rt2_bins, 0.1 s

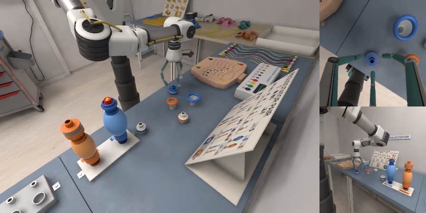R 391 76 61, 0 0 -100, 12 -99 0, 67, tips 0 -40 199, 34 20 199, -34 20 199. Base. Camera 844 -484 540, -54 52 -67, 73 68 -6

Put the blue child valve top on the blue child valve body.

0 127 127 127 128 128 128 160 128 129 128 126 127 128 129 127 128 128 128 128
